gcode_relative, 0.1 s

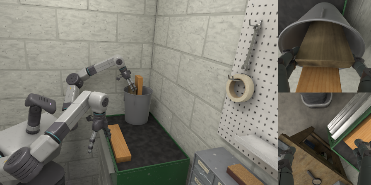R 513 100 183, 0 0 -100, 0 100 0, 126, tips 0 -75 146, 12 74 147, -12 74 147. L 366 706 298, 35 33 -88, -69 72 -1, 105, tips 0 62 146, 12 -60 147, -12 -60 146. Camera 1034 -571 772, -40 85 -34, 89 45 6

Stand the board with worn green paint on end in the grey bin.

T1 G91 G1 X0.0 Y-0.1 Z0.0
T2 G91 G1 X1.5 Y0.9 Z-13.3 A-0.4 B-0.3 C0.0 S90.1
